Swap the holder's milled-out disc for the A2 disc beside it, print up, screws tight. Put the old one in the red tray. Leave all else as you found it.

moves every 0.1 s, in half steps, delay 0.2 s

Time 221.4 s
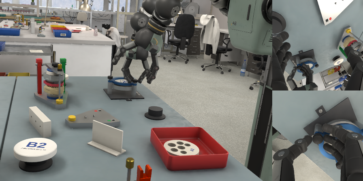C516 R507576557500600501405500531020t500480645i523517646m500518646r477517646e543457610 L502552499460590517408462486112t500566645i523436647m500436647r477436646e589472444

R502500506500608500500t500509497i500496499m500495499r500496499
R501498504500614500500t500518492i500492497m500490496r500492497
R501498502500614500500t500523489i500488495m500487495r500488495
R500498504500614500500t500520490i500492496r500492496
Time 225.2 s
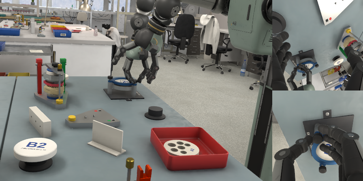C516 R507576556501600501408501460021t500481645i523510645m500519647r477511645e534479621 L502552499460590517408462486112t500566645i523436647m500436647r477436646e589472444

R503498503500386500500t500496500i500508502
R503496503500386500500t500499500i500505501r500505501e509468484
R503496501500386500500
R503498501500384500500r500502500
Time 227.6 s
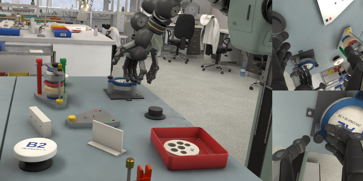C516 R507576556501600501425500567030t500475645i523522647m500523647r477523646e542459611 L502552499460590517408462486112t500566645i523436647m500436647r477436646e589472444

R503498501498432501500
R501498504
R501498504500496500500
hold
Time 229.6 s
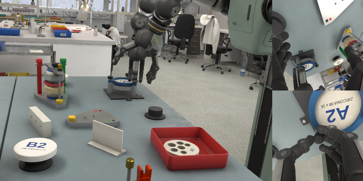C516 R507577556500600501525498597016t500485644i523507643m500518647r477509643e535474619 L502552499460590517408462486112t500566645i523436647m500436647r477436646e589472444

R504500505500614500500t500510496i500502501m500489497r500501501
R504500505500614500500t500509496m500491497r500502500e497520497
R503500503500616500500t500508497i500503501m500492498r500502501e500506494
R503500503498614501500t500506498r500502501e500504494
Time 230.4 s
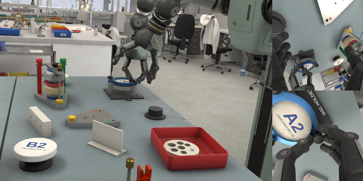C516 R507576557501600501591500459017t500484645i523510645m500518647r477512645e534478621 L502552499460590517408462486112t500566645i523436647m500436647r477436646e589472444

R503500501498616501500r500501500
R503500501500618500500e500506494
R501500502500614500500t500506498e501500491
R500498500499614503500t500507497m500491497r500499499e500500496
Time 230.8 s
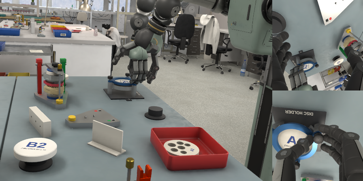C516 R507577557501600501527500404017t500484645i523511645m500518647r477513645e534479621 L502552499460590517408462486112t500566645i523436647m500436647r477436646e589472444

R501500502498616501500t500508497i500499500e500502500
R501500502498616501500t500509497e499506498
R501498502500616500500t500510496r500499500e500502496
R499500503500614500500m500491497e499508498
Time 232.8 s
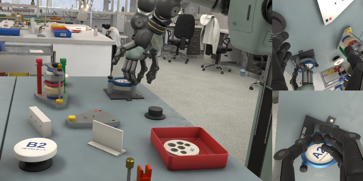C516 R507576557501600500445501416026t500478645i523515645m500522647r477516645e535474620 L502552499460590517408462486112t500566645i523436647m500436647r477436646e589472444

R504498500500382500500r500503501e512468476
R503498501500386500500
R501498502500386500500i500501500
R503498501500386500500
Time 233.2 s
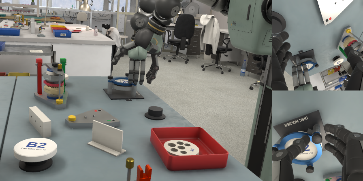C516 R507576557501600501530501404030t500475645i523522646m500523647r477522646e537467616 L502552499460590517408462486112t500566645i523436647m500436647r477436646e589472444

R503498501498384501500e516470475
R503498503498382501500e512478480
R503496503501384502500e505496490
R503498503500386500500e499506496
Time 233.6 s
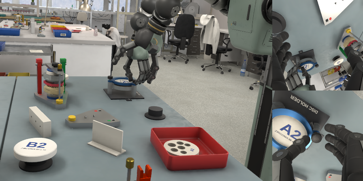C516 R507577557501600501592499461030t500476645i523522646m500523647r477522646e540461613 L502552499460590517408462486112t500566645i523436647m500436647r477436646e589472444

R501498502500384500500e500504494
R501498502500384500500e500504494
R503498501500384500500e500504496
R503498501498386501500e497506499
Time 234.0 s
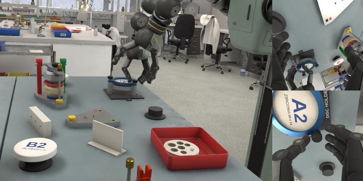C516 R507576557501600501590498545030t500476645i523522646m500523647r477523646e541461612 L502552499460590517408462486112t500566645i523436647m500436647r477436646e589472444

R503498503498384501500e499502498
R501500504501384502500e500502496
R501500504501384502500e500504494
R503498501500382500500e500502496
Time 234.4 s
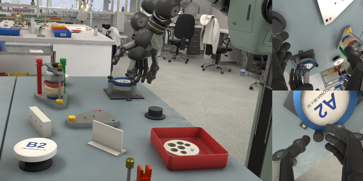C516 R507576557501600501524499597030t500476645i523522646m500523647r477523646e541460612 L502552499460590517408462486112t500566645i523436647m500436647r477436646e589472444

R503498503500384500500e499504498
R503498503500384500500
R503498501500386500500e511488483
R503496501498386501500
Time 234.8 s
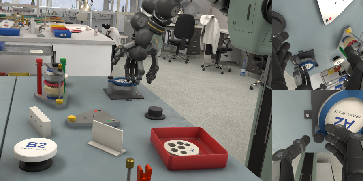C516 R507577557501600501432500574030t500476645i523522646m500523647r477523646e541459611 L502552499460590517408462486112t500566645i523436647m500436647r477436646e589472444

R501498502498392501500
R501498504500434500500
R503498503500476500500
hold
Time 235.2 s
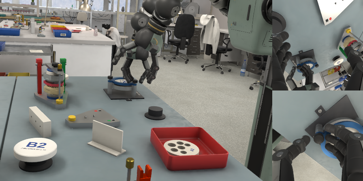C516 R507576556501600501401501514030t500476645i523522646m500523647r477523646e544455608 L502552499460590517408462486112t500566645i523436647m500436647r477436646e589472444

hold
R501500502500502500500t500503500i500497500m500495499r500497500
R501500504500506500500t500507500i500493500m500494499r500493500
R501500504501512502500t500510500i500490500m500494500r500490500
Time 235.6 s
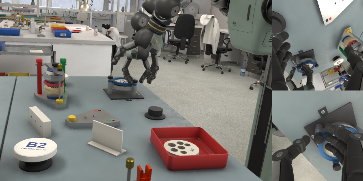C516 R507576557501600501401501510029t500476645i523522646m500523647r477522646e544455608 L502552499460590517408462486112t500566645i523436647m500436647r477436646e589472444

R501500504501522502500t500505500i500495500m500495500r500495500
R501500504500546500500t500505500i500495500m500501500r500495500e484524515
R501500502500570500500t500505498i500498499m500496499r500498499e475538529
R500500504500592500500t500516493i500493497m500490496r500493497e470550533
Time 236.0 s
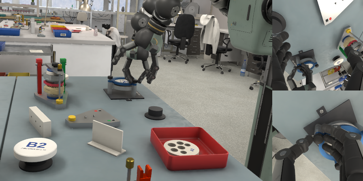C516 R507577557500600501403500523019t500482645i523515646m500518647r477515647e543457610 L502552499460590517408462486112t500566645i523436647m500436647r477436646e589472444

R500500504500608500500t500524487i500488495m500484494r500488495
R500500506500614500500t500523488i500490496r500490496
R500498506500614500500t500522489m500484494
R501498508500616500500t500520490m500483494
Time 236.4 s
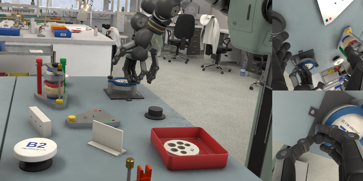C516 R507577556501600501443500582016t500486644i523506643m500519647r477506643e538466616 L502552499460590517408462486112t500566645i523436647m500436647r477436646e589472444

R502498510500614500500t500518491i500500501
R504498509500616500500t500516493i500501501m500483495r500501501
R505498509500618500500t500516493m500484495e493526505
R505500507500614500500t500515493i500501500m500485495r500502501e496520501
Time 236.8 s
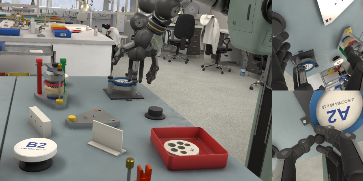C516 R507577556500600501525499597015t500486644i523503642m500519647r477503642e535474619 L502552499460590517408463486112t500566645i523436647m500436647r477436646e589472444

R507500506500614500500t500515494i500502501m500486496r500502501
R506500504500614500500t500513494i500502501m500487496r500502501e496522501
R506500504500616500500i500502501r500502501e497516499
R506500504500616500500t500512495i500502501e499510496
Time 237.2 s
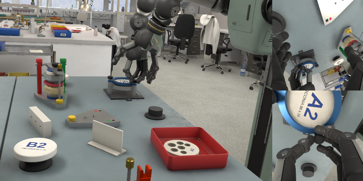C516 R506577557500600501590499544016t500485644i523504643m500519647r477504643e534478621 L502552499460590517408462486112t500566645i523436647m500436647r477436646e589472444

R506500504500618500500m500488496e500502496
R505500502498618501500t500511495r500502500e500502496
R506500500498616501500i500501500e500502496
R504500500498616501500t500512495m500487496r500500501e500504494
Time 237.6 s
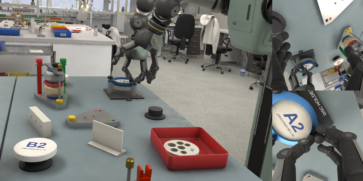C516 R507577557501600502591500459016t500486644i523506644m500519647r477506644e534478621 L502552499460590517408462486112t500566645i523436647m500436647r477436646e589472444

R504498499498614501500e500506494
R504498499498616501500t500513495i500499500m500486496r500498500e500502496
R506500500497616499500e500506494
R511498500497614499500t500512495r500499499e500500496
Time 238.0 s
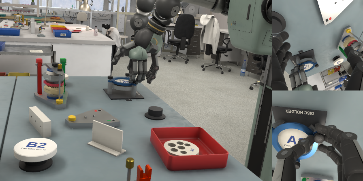C516 R506577557500600501528501404016t500486644i523507644m500519647r477506645e534479621 L502552499460590517408463486112t500566645i523436647m500436647r477436646e589472444

R512498498497616499500t500510496r500501500e500504494
R510498494498614501500t500508497i500503501m500488496e500506494
R508498493498616501500t500507497i500505502m500491497r500502501e500508494
R505498492498614501500t500506498i500507503m500490497r500502501e501504491
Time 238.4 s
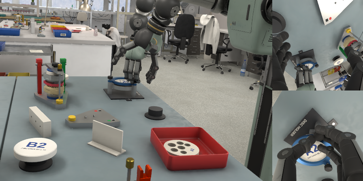C516 R506577558501600501444501417013t500487644i523503643m500518647r477506644e534479622 L502552499460590517408462486112t500566645i523436647m500436647r477436646e589472444

R503498490498610501500t500505498i500508503r500502501e500510494
R501498491498570501500
R499498492r500502501
Ri500500499m500493498
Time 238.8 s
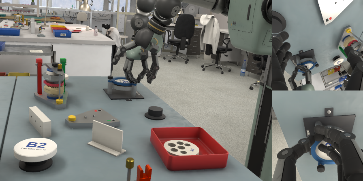C516 R507577558501600502402501482014t500485645i523507644m500517647r477508645e534481622 L502552499460590517408462486112t500566645i523436647m500436647r477436646e589472444

Rt500508497i500499500
Rt500509497r500499500
Rt500510496i500499500m500493497r500499499
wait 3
Rt500510496m500492497
Rt500511496
Ri500499499r500499500
hold
R500498489498500501500t500505498i500499500m500496499
R500498489498504501500t500499500i500500501m500499500r500501500
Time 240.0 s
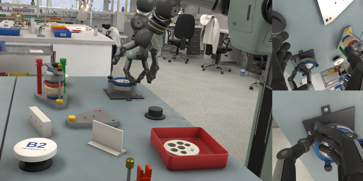C516 R507577558501600502401501487013t500485645i523508645m500516646r477507645e533481622 L502552499460590517408462486112t500566645i523436647m500436647r477436646e589472444

R501498491498504501500i500501500m500501500
R501498491498504501500i500502500r500502500
R502496493t500500499i500502500m500501500r500502500
R502494495498500501500i500502500m500502500r500502500
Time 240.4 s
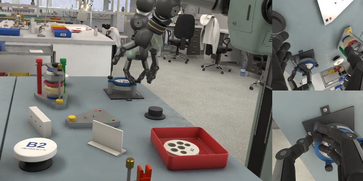C516 R507577558501600502400501491018t500482645i523509645m500517647r477508645e533481622 L502552499460590517408462486112t500566645i523436647m500436647r477436646e589472444

R501490497498488501500t500497499i500506500m500505499r500506500
R502486499498466501500t500493499i500512501m500509499r500512501
R503484501500438500500t500491500i500512502m500508500r500513502
R503480501500410500500t500494500i500509501m500504501r500510502e506468489
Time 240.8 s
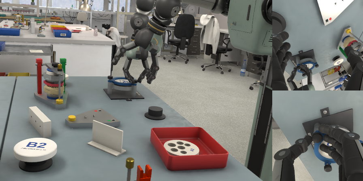C516 R507575557501600501402501480025t500479645i523514645m500521646r477514645e534480622 L502552499460590517408462486112t500566645i523436647m500436647r477436646e589472444

R502478499500396500500t500498500m500500501r500506501e509460490
R500474500500392500500i500503500m500499500e510460487
R494474502500388500500e512460482
R483478507500390500500e512464482
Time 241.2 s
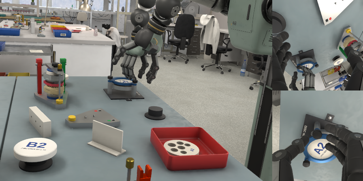C516 R507571557501600501441501419034t500473645i523523646m500525647r477524646e535472621 L502552499460590517408462486112t500566645i523436647m500436647r477436646e589472444

R473486508500390500500e512472476
R468492510500390500500e511478474
R466496511500390500500e511484472
R463496510500390500500e512486470
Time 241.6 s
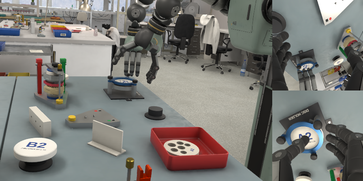C516 R501568558501600501521501402034t500474645i523524646m500525646r477524646e538464617 L502552499460590517408462486112t500566645i523436647m500436647r477436646e589472444

R465498509500390500500e513488467
R466498511498392501500e510492470
R466498511498394501500e501510480
R466498511501394502500e494526490
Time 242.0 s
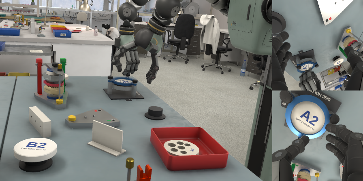C516 R493568559502600501586499448034t500474645i523524646m500525646r477524646e541461611 L502552499460590517408462486112t500566645i523436647m500436647r477436646e589472444

R466500513501392502500e492530486
R466500513500392500500e493532483
R472506511500390500500e492540484
R480512508501390502500e490542487
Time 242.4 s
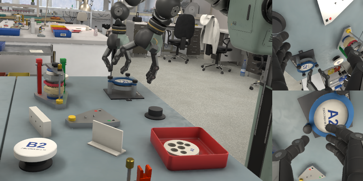C516 R485568561501600501597498526034t500474645i523524646m500525646r477524646e540466609 L502552499460590517408462486112t500566645i523436647m500436647r477436646e589472444

R487518505501390502500e493538488
R493520505500390500500e494538490
R500520504500388500500e493536494
R501516504500390500500e494534496
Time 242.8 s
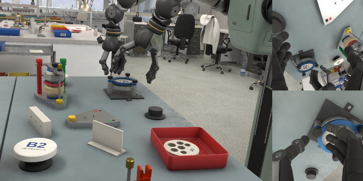C516 R481572562501600501546498589034t500474645i523524646m500525646r477524646e538473608 L502552499460590517408462486112t500566645i523436647m500436647r477436646e589472444

R503512503500390500500e495530498
R503508503500390500500e498522494
R503506503500396500500
R503506503500420500500
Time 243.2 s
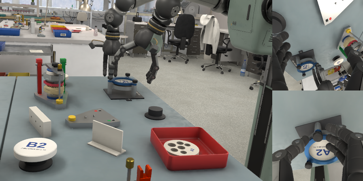C516 R481575562501600501465500594034t500474645i523524646m500525646r477524646e537478608 L502552499460590517408462486112t500566645i523436647m500436647r477436646e589472444

R505502502500448500500
R503500503498476501500
R503500503498494501500
hold
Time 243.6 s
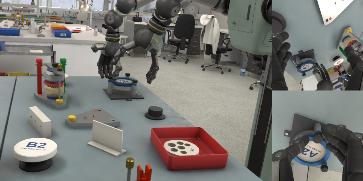C516 R481576562501600501430500571034t500474645i523524646m500525646r477524646e537476608 L502552499460590517408462486112t500566645i523436647m500436647r477436646e589472444

R503498503500500500500
Rt500502500i500498500m500498500r500498500
R503498501500504500500t500506500i500494500m500494500r500494500
R501498502500508500500t500509500i500491500m500491500r500491500
R501498504500514500500t500504500i500496500m500495500r500495500
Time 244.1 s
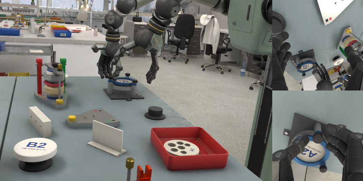C516 R481576562501600501430500571032t500474645i523523646m500524646r477523646e537476608 L502552499460590517408462486112t500566645i523436647m500436647r477436646e589472444

R503500503500528500500t500504500i500495500m500495500r500495500
R504500505501552502500t500504500m500499500r500497500
R503498503501576502500t500508498i500496499m500495499r500496499
R503498503500596500500t500519492i500491497m500489496r500491497
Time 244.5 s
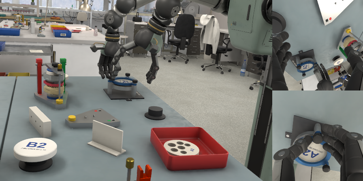C516 R481576562501600501443500582020t500480645i523517646m500518647r477516646e537478608 L502552499460590517408462486112t500566645i523436647m500436647r477436646e589472444

R502500506498608501500t500524488i500489495m500485494r500489495
R502498506500612500500t500519491i500492497m500486495r500492497
R503498507500614500500t500516493m500484495
R503498507500614500500t500513495i500500501m500485496r500500501e500518489
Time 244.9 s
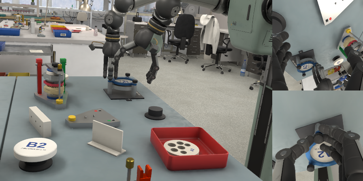C516 R481576561501600501512499599015t500485643i523507643m500518647r477507643e536483608 L502552499460590517408462486112t500566645i523436647m500436647r477436646e589472444

R505498509500612500500t500511495i500502501m500488496r500501501e501510491
R505498507501610502500t500510496i500503501r500502501e501508491
R505498507501614502500t500508497i500503501m500490497r500503501e500504494
R507498506498610501500t500507497i500503501m500491497r500503501e501502497
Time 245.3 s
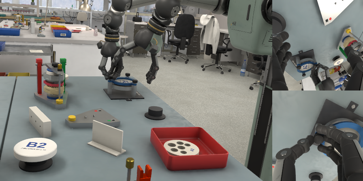C516 R480576561501600501582498556016t500485644i523507643m500518647r477506643e536485608 L502552499460590517408462486112t500566645i523436647m500436647r477436646e589472444

R506498504498610501500i500502501m500490497r500503501e500504496
R506498504498612501500t500507497i500502501e503506492
R506498504500612500500e502506489
R506498504500612500500e501504491
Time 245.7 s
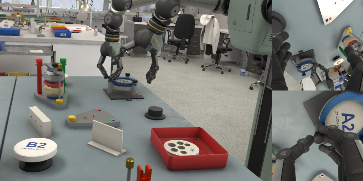C516 R481576562501600501597499476017t500484644i523509644m500518647r477509644e536485608 L502552499460590517408462486112t500566645i523436647m500436647r477436646e589471444

R505498502500612500500e501504491
R503498503498610501500e500504496
R503498503499614503500e503508492
R503498503501612502500t500509497i500499500e502504489
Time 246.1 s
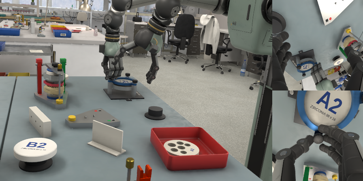C516 R481576562501600501547500412017t500484644i523510645m500518647r477509644e536485609 L502552499460590517408462486112t500566645i523436647m500436647r477436646e589472444

R503498503498612501500e503506492
R503498501498612501500e502506493
R503498501498612501500e502504493
R503498501500610500500e500502489
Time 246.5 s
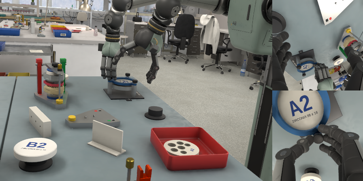C516 R481576562501600501465501406017t500483644i523510645m500518647r477509644e536485609 L502552499460590517408462486112t500566645i523436647m500436647r477436646e589472444

R501498504500614500500t500508497e502502489
R501498502499612503500
R501498504499614503500
R500498504498612501500t500508497i500501500m500492497
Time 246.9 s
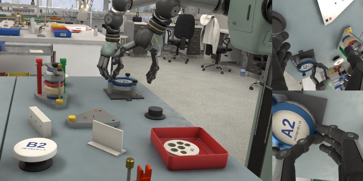C516 R481576562501600501407502464017t500483645i523509645m500517647r477509644e536485609 L502552499460590517408462486112t500566645i523436647m500436647r477436646e589472444

R500500504500596500500
R501498504501552502500
Rt500509496
R502498506500502500500t500510496i500499500
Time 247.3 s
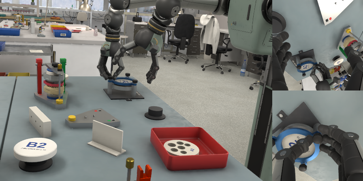C516 R481576562501600501406501535017t500483645i523510645m500517647r477509644e536489608 L502552499460590517408462486112t500566645i523436647m500436647r477436646e589472444

Rm500491497r500499500
Rt500511496
Rt500506498m500494498
R501498504500496500500t500501500i500501500m500499500r500501500
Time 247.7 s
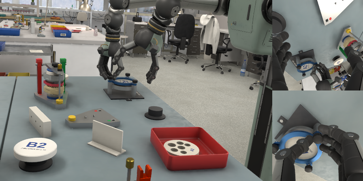C516 R481576562501600501408501538016t500483644i523509645m500517647r477509644e536489608 L502552499460590517408462486112t500566645i523436647m500436647r477436646e589472444

R501498504500490500500t500499500m500501500
R501498504498484501500i500502500r500502500
R504498505498472501500t500499500i500502500m500501500r500502500e499492503
R504498505500448500500i500502500m500501500r500502500
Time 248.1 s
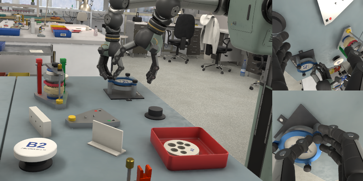C516 R481576561501600500404501530020t500481645i523511645m500518647r477510644e536489608 L502552499460590517408462486112t500566645i523436647m500436647r477436646e589472444

R503498503500422500500t500496499i500505500m500504499r500505500e503478492
R505498502500402500500t500494500i500509501m500505500r500509501
R506496504500392500500t500493500i500509502m500504500r500509502
R505498502500388500500t500497500i500507501m500502500r500507501
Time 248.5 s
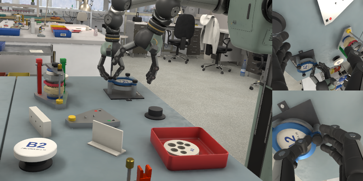C516 R481576562501600501402501478025t500478645i523515645m500521646r477514645e536484609 L502552499461590517408463486112t500566645i523436647m500436647r477436646e589472444

R503498503500388500500i500504501r500505501
R503498503500386500500t500501500
R503498503500384500500e509474484
R505498502499384498500i500501500e506484489
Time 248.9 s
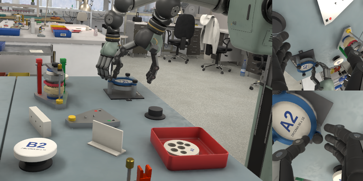C516 R481576562501600501451501413030t500475645i523522646m500523647r477522646e536479609 L502552499460590517408462486112t500566645i523436647m500436647r477436646e589472444

R505496502500384500500e504498488
R503498503500386500500e501510491
R503500503500384500500e501510491
R503500503500384500500e500506496
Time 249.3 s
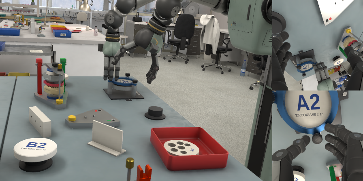C516 R481576562501600501535501406030t500476645i523522646m500523647r477522646e537476608 L502552499460590517408462486112t500566645i523436647m500436647r477436646e589472444

R501498504500384500500e501508491
R503498503500384500500e501508491
R504498500500386500500e502504493
R503498501500386500500e502506493
